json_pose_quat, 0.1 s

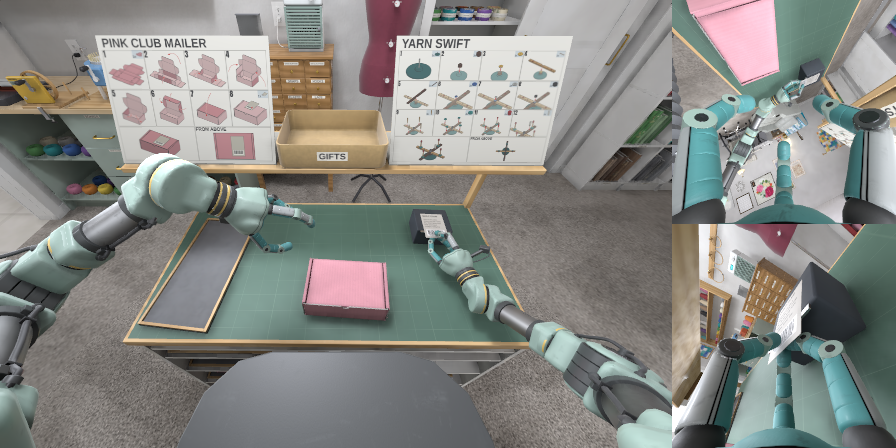R 653 -338 72, 97 25 -4, -4 0 -100, 5, tips 0 -12 146, 7 4 144, -9 5 145. L 479 89 308, 26 -68 -68, 95 30 6, 74, tips 0 45 147, 39 -23 146, -39 -23 147. Base. Head 0 46. Camera 106 0 705, 69 0 -72, 0 -100 0
{"right": {"position": [0.653, -0.338, 0.072], "rotation": [0.551, -0.567, 0.445, -0.421], "gripper": 0.005, "thumb": [0.000, -0.012, 0.146], "index": [0.007, 0.004, 0.144], "middle": [-0.009, 0.005, 0.145]}, "left": {"position": [0.479, 0.089, 0.308], "rotation": [0.336, 0.552, 0.733, -0.213], "gripper": 0.074, "thumb": [0.000, 0.045, 0.147], "index": [0.039, -0.023, 0.146], "middle": [-0.039, -0.023, 0.147]}, "base": [0.000, 0.000, 0.000], "head": [0.001, 0.803]}

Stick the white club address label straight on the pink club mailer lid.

{"right": {"position": [0.653, -0.338, 0.074], "gripper": 0.000, "thumb": [0.000, 0.004, 0.137], "index": [-0.011, -0.007, 0.131], "middle": [0.011, -0.007, 0.130]}, "left": {"position": [0.479, 0.089, 0.307], "index": [0.039, -0.022, 0.147]}}
